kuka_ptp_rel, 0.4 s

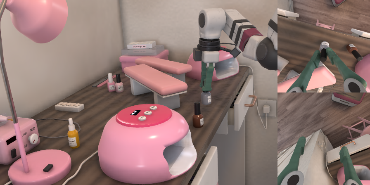R joints 50 4 45 9 -93 11, 562 -212 111, 0 0 -100, 0 100 0, 100. L joints 15 12 98 9 -106 78, 430 320 94, 10 6 -99, -95 29 -8, 16. Torso joints 820. Camera -502 852 440, 90 -29 -31, -34 -94 -10

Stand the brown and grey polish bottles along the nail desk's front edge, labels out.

R: PTP_REL {A1 -0.24, A2 -0.04, A3 0.58, A4 -0.08, A5 -0.30, A6 0.04}
L: PTP_REL {A1 -2.51, A2 -0.37, A3 -3.19, A4 -0.90, A5 5.32, A6 2.95}
L: GRIP(8.5)
